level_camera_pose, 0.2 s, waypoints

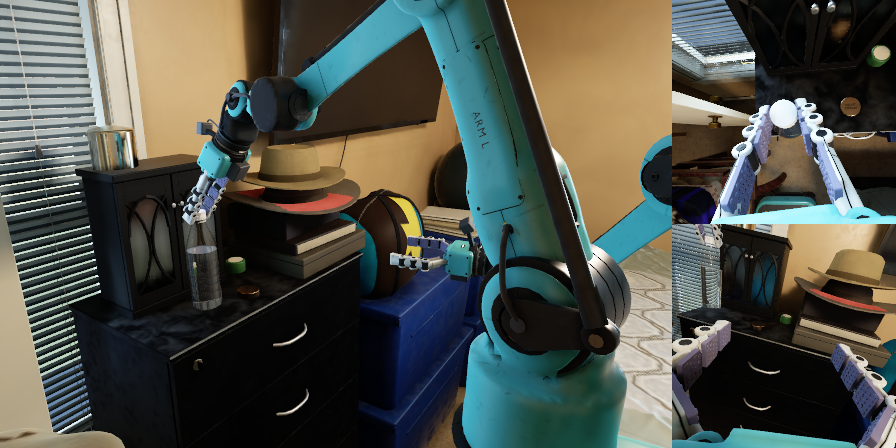R 140 347 959, -91 0 42, 42 0 91, 116. L -274 238 885, -50 82 26, 46 -1 89, 30. Camera 498, 0 29 96, 100 0 0
R535587490409500542542500591116 L431560471450582526546499589030

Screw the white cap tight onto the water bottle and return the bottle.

L421565474448582525543500590018
